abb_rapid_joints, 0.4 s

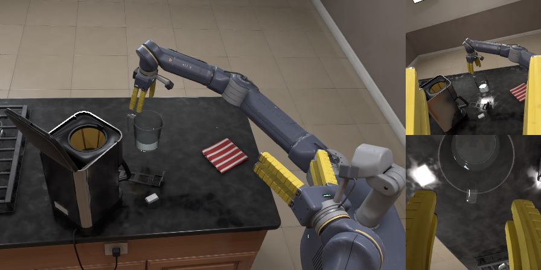R joints 90 58 -69 57 -148 126 156, 657 -649 1145, 11 -4 -99, 39 92 1, 81. L joints 115 42 -38 122 -94 64 11, 320 52 1651, 29 -95 -7, -94 -27 -18, 110. Camera 589 623 2285, -11 -69 -71, -99 2 12
T_ROB_R: MoveAbsJ [89.9,57.7,-69.2,57.4,-148.0,126.0,156.2], vmax, fine, tool0;
T_ROB_R: g_MoveTo 81.0;
T_ROB_L: MoveAbsJ [114.9,42.4,-38.2,121.7,-93.5,64.2,11.2], vmax, fine, tool0;
T_ROB_L: g_MoveTo 110.1;

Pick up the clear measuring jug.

T_ROB_R: MoveAbsJ [84.6,49.4,-64.6,40.1,-146.8,111.4,154.8], vmax, fine, tool0;
T_ROB_R: g_MoveTo 45.0;
T_ROB_L: g_MoveTo 110.2;
